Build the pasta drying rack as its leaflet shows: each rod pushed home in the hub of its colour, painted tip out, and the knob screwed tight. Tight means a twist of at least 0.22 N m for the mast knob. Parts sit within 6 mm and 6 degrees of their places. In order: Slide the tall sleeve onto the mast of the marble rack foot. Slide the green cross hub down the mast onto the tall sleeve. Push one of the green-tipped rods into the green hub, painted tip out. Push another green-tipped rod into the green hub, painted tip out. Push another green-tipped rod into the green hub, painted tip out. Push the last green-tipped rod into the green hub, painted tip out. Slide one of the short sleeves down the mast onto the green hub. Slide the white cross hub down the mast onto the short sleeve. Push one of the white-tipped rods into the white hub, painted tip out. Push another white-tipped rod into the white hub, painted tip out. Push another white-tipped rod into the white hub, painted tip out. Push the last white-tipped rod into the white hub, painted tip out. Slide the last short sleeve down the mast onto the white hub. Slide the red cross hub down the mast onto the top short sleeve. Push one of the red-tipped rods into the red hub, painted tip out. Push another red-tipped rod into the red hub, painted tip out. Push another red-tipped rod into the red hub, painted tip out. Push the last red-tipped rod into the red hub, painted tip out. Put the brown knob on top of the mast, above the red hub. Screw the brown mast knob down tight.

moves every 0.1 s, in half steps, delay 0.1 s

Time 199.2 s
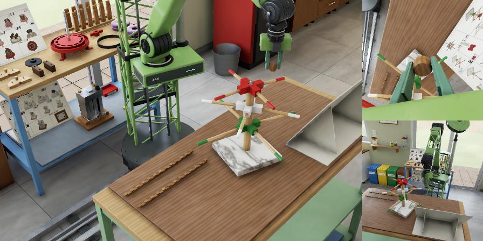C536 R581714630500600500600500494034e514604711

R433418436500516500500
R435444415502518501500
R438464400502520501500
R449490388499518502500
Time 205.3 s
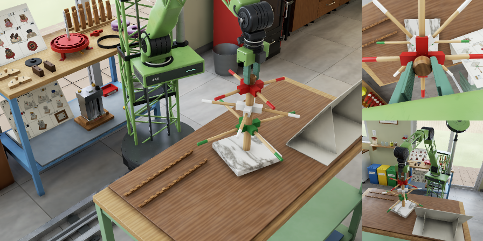C536 R555705586500600500577500563034e504615686

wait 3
R500500500500484500514
R500500500500466500509
R500500500500444500500
R500500500500428500500
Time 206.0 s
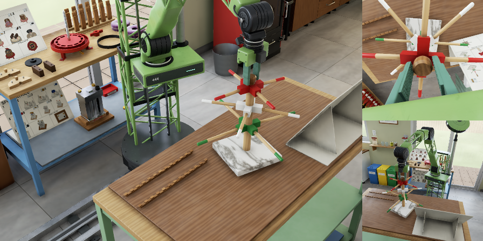C536 R555705586500600500565500576043e504615686

R500500500500420500500
R500500500500418500500
R500500500500418500500
R501500498500418500500
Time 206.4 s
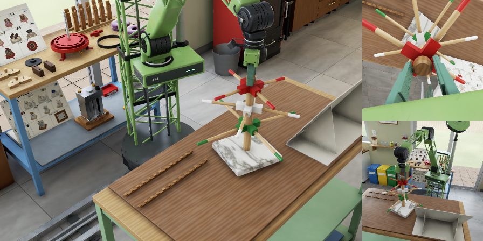C536 R555705586499600500511500599043e504615686

R501500498500418500500
R500500500500420500500
R500500500500420500500
R500500500500418500500
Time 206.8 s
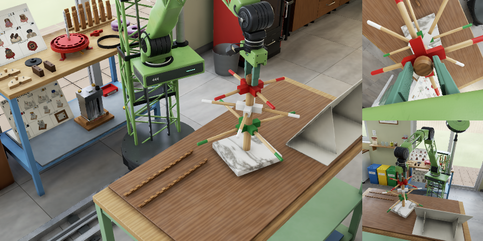C536 R555704586499600500451500587043e504615686

R500500500500418500500
R500500500500420500500
R500500500500420500500
R500500500500418500500
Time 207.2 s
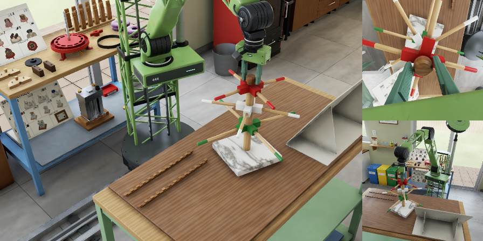C536 R555704586500600499413500550043e504615687

R500500500500418500500
R500500500500418500500
R500502500502418501500
R500500500500420500500
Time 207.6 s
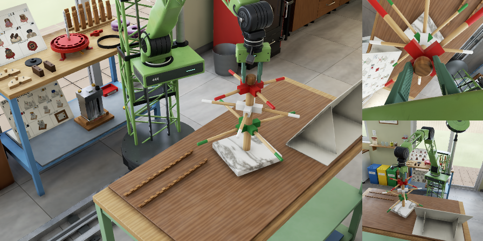C536 R555705586500600499400500490043e504615687

R500500500500420500500
R500498500500418500500
R500500500500418500500
R500502500500420500500
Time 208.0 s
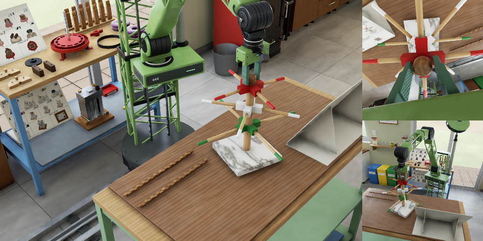C536 R555704586500600500424500435043e504615686

R500500500500420500500
R500500500500418500500
R502500501500418500500
R500500500500418500500
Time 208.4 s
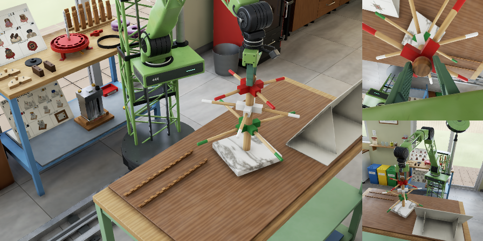C536 R555705586501600500476500403043e504615686

R500500500500418500500
R500500500500420500500
R500500500500420500500
R500500500500418500500
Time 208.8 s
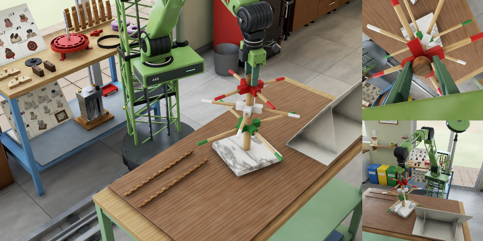C536 R555705586501600500536500407043e504615686

R500500500500418500500
R500498500500420500500
R500500500500420500500
R500500500500418500500
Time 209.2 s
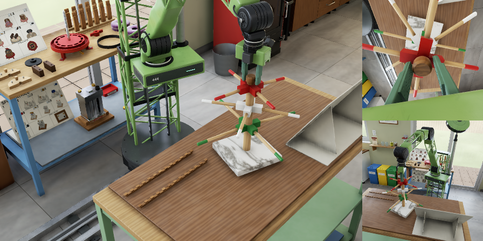C536 R555704586500600501583500445043e504615686

R500500500500418500500
R500500500500424500500
R499500502500434500500
R499500502500452500500
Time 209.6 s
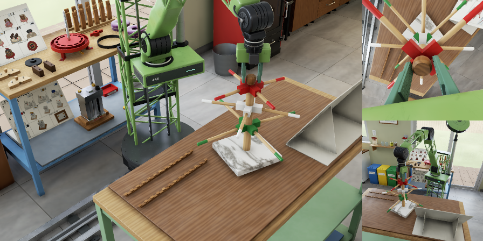C536 R555705586500600501600500502043e504615686

R500500500500476500500
hold
hold
hold
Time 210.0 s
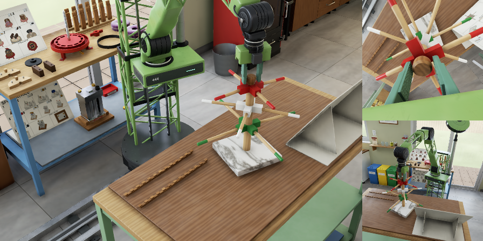C536 R555705586500600501597500524043e504615686

R500500500500516500460
R502500501500534500460
R502500501500556500460
R502500501500572500500
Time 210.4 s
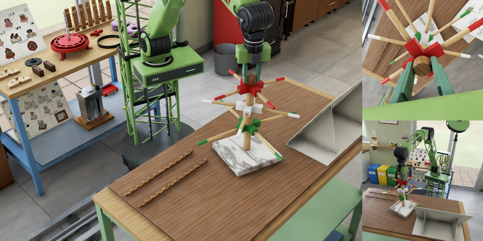C536 R555705586500600501600500500034e504615686

R502500501500580500500
R502500501500582500500
R502500501500582500500
R502498501500582500500
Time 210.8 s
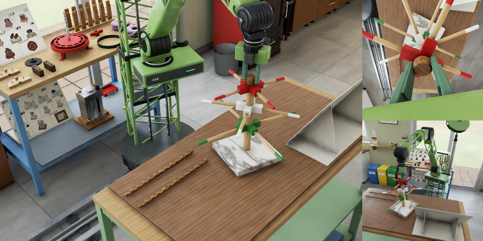C536 R555705586500600501586500450034e504615686

R503498499500582500500
R503498499500584500500
R503498499500584500500
R504498499500582500500
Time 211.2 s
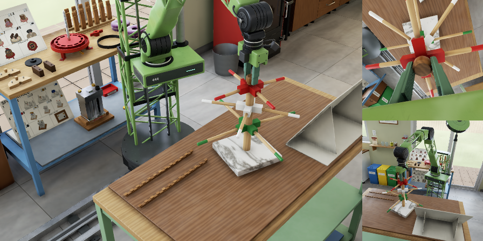C536 R555705586501600501534500406034e504615686

R504498499500582500500
R503498499500582500500
R503498499500582500500
R503500499500582500500
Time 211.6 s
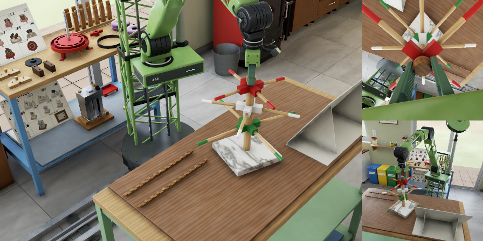C536 R555705586501600500474500403034e504615686

R503500499500582500500
R503498499500582500500
R503498499500582500500
R503498499500584500500
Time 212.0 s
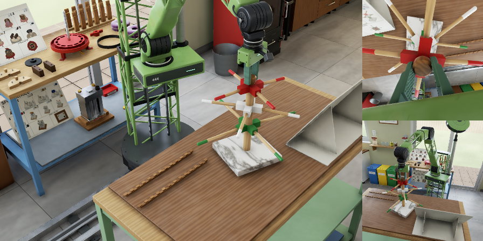C536 R555705586501600500423500436034e504615687

R503498499500584500500
R503500499500582500500
R503500499500582500500
R503498499500582500500
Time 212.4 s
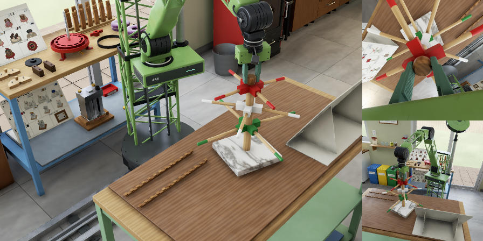C536 R555705586500600500401500485034e504615687

R503498499500582500500
R503498499500582500500
R503498499500582500500
R501500498500582500500
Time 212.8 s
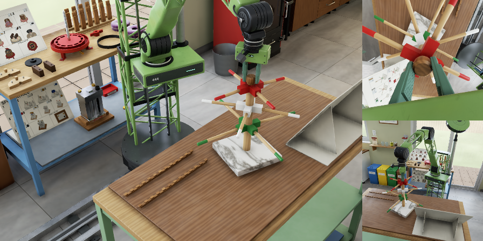C536 R555705586500600499414500552034e504615687

R501500498500582500500
R501500498500584500500
R503498499500584500500
R503498499500582500500
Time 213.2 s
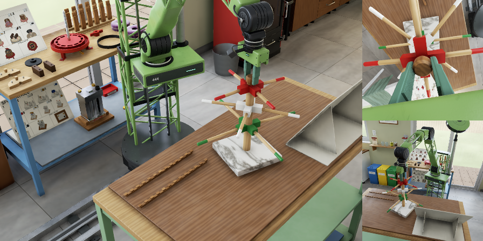C536 R555705586500600499460500592034e504615686

R501498498500582500500
R501500498500582500500
R500500500500582500500
R502500501500582500500
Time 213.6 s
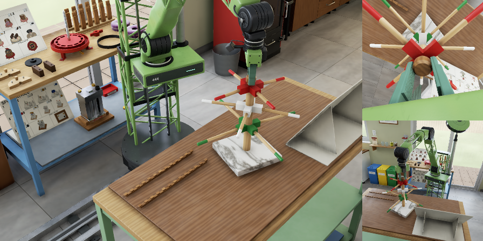C536 R555705586499600500520500598034e504615686

R502498501500582500500
R502498501500578500500
R500498500500566500500
R500498500500548500500
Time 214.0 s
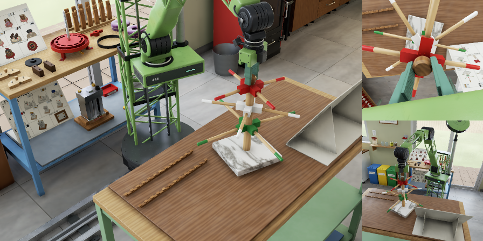C536 R555705586499600500566500575034e504615686

R502498501500524500500
R502498501500508500500
hold
hold
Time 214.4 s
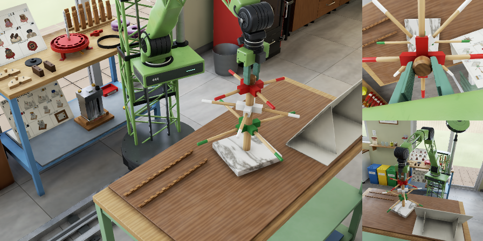C536 R555705586499600500578500563034e504615686

R502498501500484500515
R502498501500464500509
R500500500500442500500
R498502499500428500500
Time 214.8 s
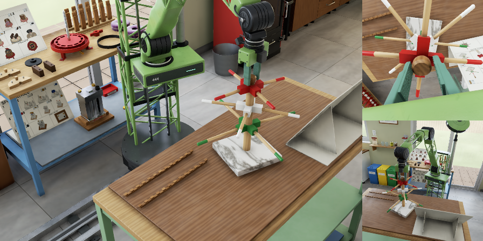C536 R555705586499600500565500576043e505615686

R500500500500420500500
R500500500500418500500
R500500500500418500500
R500500500500420500500
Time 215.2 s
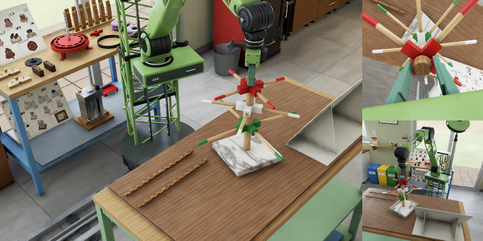C536 R555705586499600500511501599043e504615686

R500500500500420500500
R501500498502418501500
R501500498502418501500
R500500500500418500500
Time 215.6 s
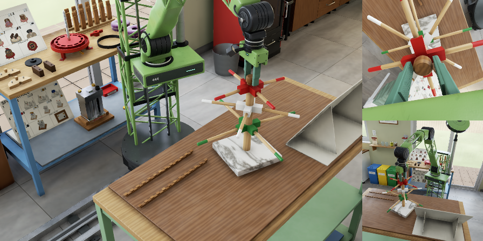C536 R555705586499600500451500587043e504615686

R499500502500418500500
R500500500500420500500
R501502498500420500500
R500498500500418500500
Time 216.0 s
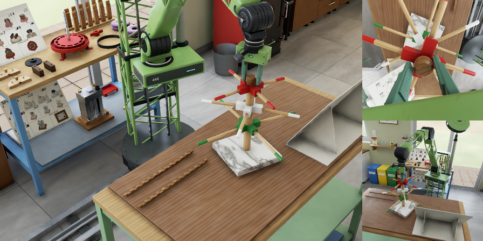C536 R555705586500600499407500536043e504615686

R500498500500418500500
R500502500500420500500
R500500500500420500500
R500500500500418500500
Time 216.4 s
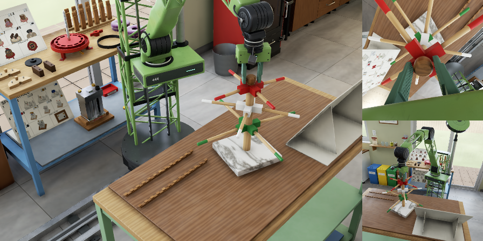C536 R555705586500600499403500476043e504615686

R500500500500418500500
R500500500500418500500
R502500501500420500500
R500500500502420501500
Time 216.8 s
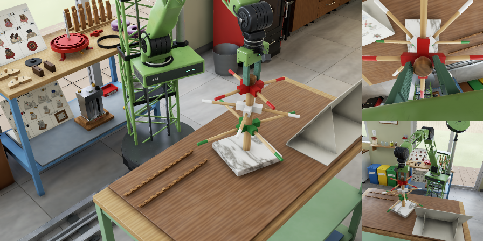C536 R555705586501600499435500424043e504615686

R500500500502418501500
R500500500500418500500
R499500502500418500500
R499500502500418500500
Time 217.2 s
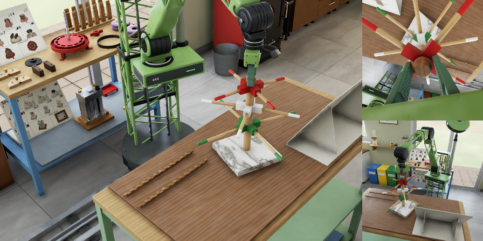C536 R555705586500600500491500400043e504615686

R501502498500420500500
R500500500500420500500
R500500500500418500500
R500498500500418500500
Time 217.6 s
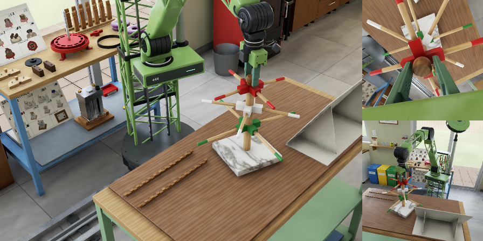C536 R555705586500600500543500410043e504615686

R500498500500420500500
R500500500500420500500
R500500500500418500500
R500500500500418500500
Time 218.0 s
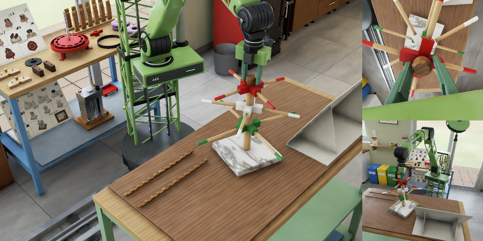C536 R555705586500600500591500458043e504615686

R500500500500418500500
R500500500500424500500
R500500500500434500500
R500500500500452500500
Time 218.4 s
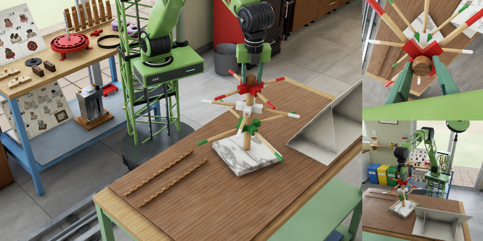C536 R555705586499600500600501508043e504615686

R500500500500476500500
hold
hold
R500500500500516500460
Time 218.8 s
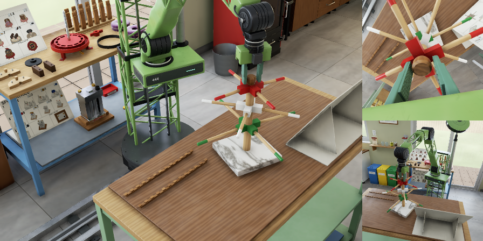C536 R555705586499600500597501524043e505615686

R500500500500534500460
R500500500500556500460
R502500501501574498464
R502500501500580500500
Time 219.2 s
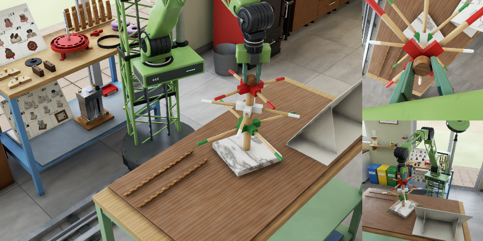C536 R555705586500600501599500485034e504615686

R502500501500582500500
R502500501500582500500
R502500501500582500500
R504500501500582500500
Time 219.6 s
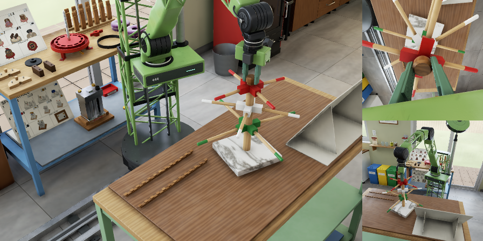C536 R555705586500600500572500431034e504615686

R504500501500582500500
R504500499500582500500
R504500499500582500500
R504500499500582500500
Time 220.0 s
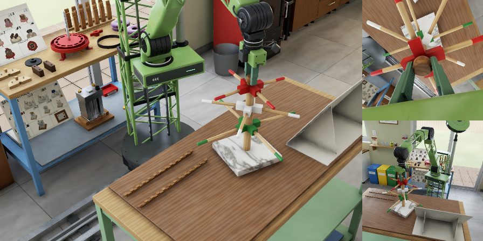C536 R555705586500600500519500402034e504615686

R504500499500582500500
R504500499500582500500
R504500499500582500500
R504500499498582499500
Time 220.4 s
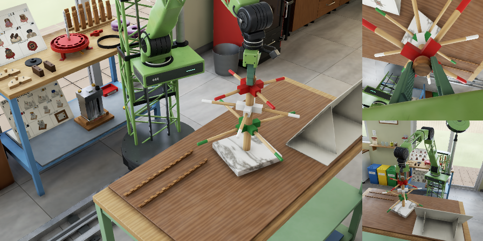C536 R555705586500600500459500409034e504615686

R504500499498582499500
R503500499500582500500
R503500499500582500500
R503500497500582500500
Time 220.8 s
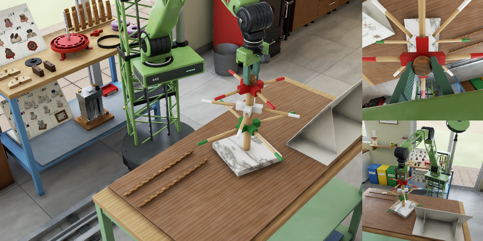C536 R555705586500600500414500449034e504615686

R503500499500582500500
R503500499498582499500
R503500499498582499500
R503500499500582500500
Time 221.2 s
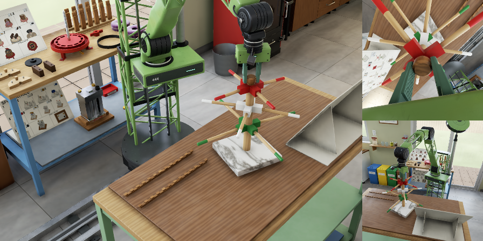C536 R555705586500600499400500501034e504615686

R503500499500582500500
R503500499500582500500
R503500499500582500500
R501500498500582500500
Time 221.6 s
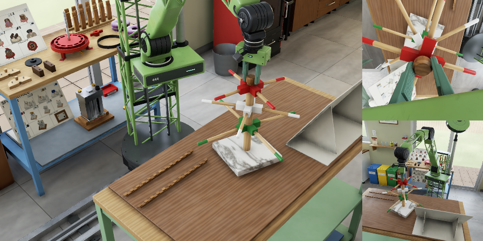C536 R555705586500600500424500565034e504615686

R501500498500582500500
R501500498500582500500
R501500498500582500500
R501500498500582500500
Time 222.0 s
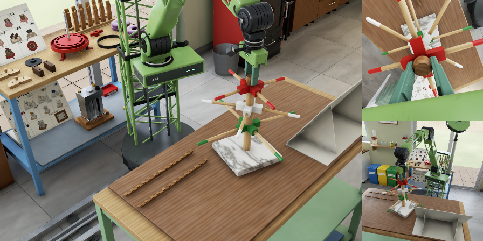C536 R555705586500600500475500597034e504615686

R501500498500582500500
R501500498500582500500
R500500500500582500500
R500500500500582500500
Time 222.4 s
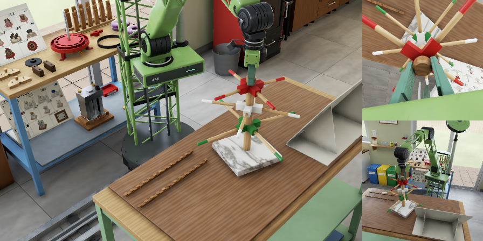C536 R555705586500600500536500593034e504615686

R500500500500576500500
R500500500500566500500
R500500500500548500500
R502500501500524500500
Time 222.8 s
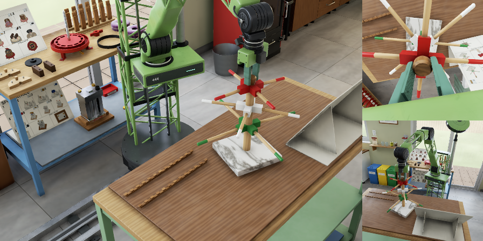C536 R555705586500600500573500568034e504615686

hold
hold
R500500500500484500515
R500500500500466500509
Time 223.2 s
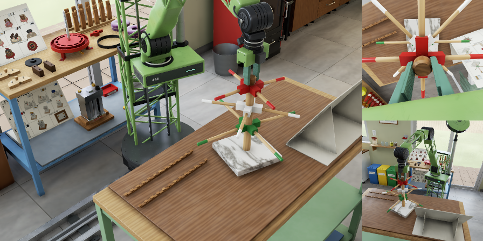C536 R555705586500600500575500567034e504615686

R500500500500444500500
R500500500500426500500
R500500500500420500500
R500500500500420500500
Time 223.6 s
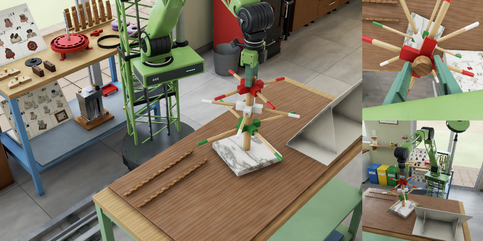C536 R555705586500600500540500592044e504615686

R500500500500418500500
R500500500500418500500
R500500500500418500500
R500500500500420500500
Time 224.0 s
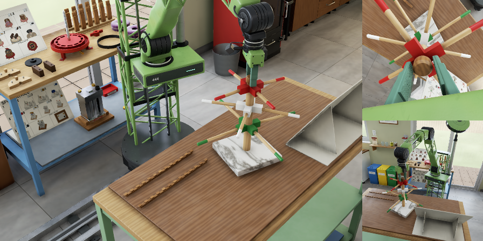C536 R555705586500600500472500596043e504615686

R500500500500420500500
R500500500500418500500
R500500500500418500500
R501500498500418500500
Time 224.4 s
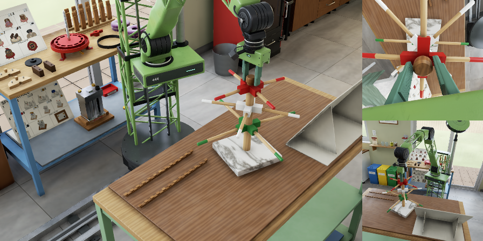C536 R555705586500600500427500568043e504615686

R501500498500420500500
R500500500500420500500
R499500502500418500500
R500500500500418500500
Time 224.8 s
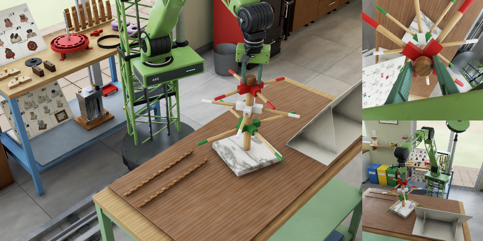C536 R555705586500600499400500506043e504615686

R500500500500418500500
R500500500500420500500
R500500500500420500500
R502500501500418500500
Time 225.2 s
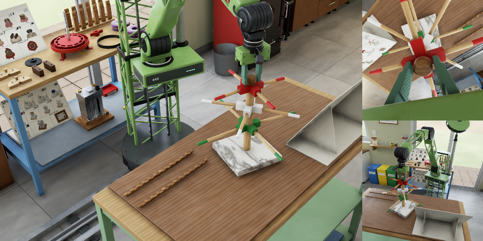C536 R555705586500600499411500454043e504615686

R502500501500418500500
R500500500500418500500
R500500500500420500500
R500500500500420500500
